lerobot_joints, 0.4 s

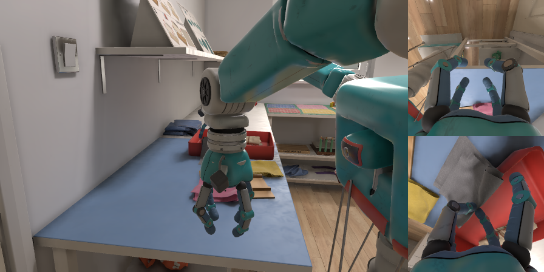R joints 113 83 -121 89 115 -69 109, 488 -466 88, -1 1 -100, -4 -100 -1, 0, tips 0 -8 120, 75 0 122, 0 6 119, -75 0 122. L joints 119 67 -108 116 -68 69 105, 424 225 120, -1 1 -100, 74 67 0, 43, tips 0 29 123, 28 0 123, 0 -28 123, -28 0 123. Torso joints 297. Base. Camera 405 646 371, 12 -96 -24, -99 -13 0
{"right_j1.pos": 112.6, "right_j2.pos": 82.7, "right_j3.pos": -121.3, "right_j4.pos": 89.3, "right_j5.pos": 114.8, "right_j6.pos": -68.9, "right_j7.pos": 109.4, "right_grip.pos": 0, "right_thumb_x.pos": 0.0, "right_thumb_y.pos": -7.6, "right_thumb_z.pos": 120.0, "right_index_x.pos": 74.7, "right_index_y.pos": 0.0, "right_index_z.pos": 121.7, "right_middle_x.pos": 0.0, "right_middle_y.pos": 6.0, "right_middle_z.pos": 118.9, "right_ring_x.pos": -75.5, "right_ring_y.pos": 0.0, "right_ring_z.pos": 122.0, "left_j1.pos": 119.3, "left_j2.pos": 66.6, "left_j3.pos": -108.1, "left_j4.pos": 115.8, "left_j5.pos": -68.3, "left_j6.pos": 68.9, "left_j7.pos": 105.3, "left_grip.pos": 34, "left_thumb_x.pos": 0.0, "left_thumb_y.pos": 28.6, "left_thumb_z.pos": 123.0, "left_index_x.pos": 28.3, "left_index_y.pos": 0.0, "left_index_z.pos": 122.8, "left_middle_x.pos": 0.0, "left_middle_y.pos": -28.1, "left_middle_z.pos": 122.9, "left_ring_x.pos": -28.1, "left_ring_y.pos": 0.0, "left_ring_z.pos": 122.8, "t1.pos": 296.7, "forward.pos": 0.0, "left.pos": 0.0, "turn_left.pos": 0.0}

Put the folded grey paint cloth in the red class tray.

{"right_j1.pos": 110.8, "right_j2.pos": 83.7, "right_j3.pos": -120.8, "right_j4.pos": 86.5, "right_j5.pos": 114.8, "right_j6.pos": -68.3, "right_j7.pos": 105.7, "right_grip.pos": 0, "right_thumb_x.pos": 0.0, "right_thumb_y.pos": 6.6, "right_thumb_z.pos": 110.5, "right_index_x.pos": 74.7, "right_index_y.pos": 0.0, "right_index_z.pos": 121.6, "right_middle_x.pos": 0.0, "right_middle_y.pos": -14.2, "right_middle_z.pos": 103.6, "right_ring_x.pos": -75.4, "right_ring_y.pos": 0.0, "right_ring_z.pos": 122.1, "left_j1.pos": 119.3, "left_j2.pos": 66.6, "left_j3.pos": -108.1, "left_j4.pos": 115.8, "left_j5.pos": -68.3, "left_j6.pos": 68.9, "left_j7.pos": 105.3, "left_grip.pos": 35, "left_thumb_x.pos": 0.0, "left_thumb_y.pos": 29.1, "left_thumb_z.pos": 123.2, "left_index_x.pos": 28.3, "left_index_y.pos": 0.0, "left_index_z.pos": 122.7, "left_middle_x.pos": 0.0, "left_middle_y.pos": -29.2, "left_middle_z.pos": 122.8, "left_ring_x.pos": -28.4, "left_ring_y.pos": 0.0, "left_ring_z.pos": 122.9, "t1.pos": 296.7, "forward.pos": 0.1, "left.pos": 0.0, "turn_left.pos": 0.0}
